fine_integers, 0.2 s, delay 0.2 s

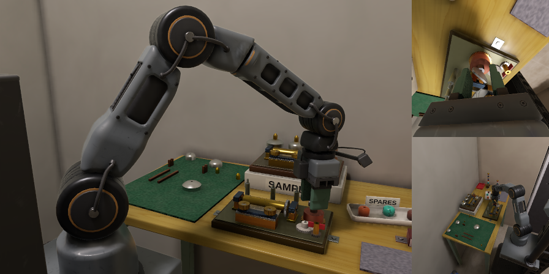R 396 -320 936, 0 0 -100, -81 -59 0, 36. Base. Camera -324 -426 1261, 86 45 -25, 46 -89 -1
39617,-32039,93633,-28003,14235,55,3585,0,0,0

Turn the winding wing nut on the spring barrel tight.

39619,-32041,93637,-28111,14019,52,0,1,0,0
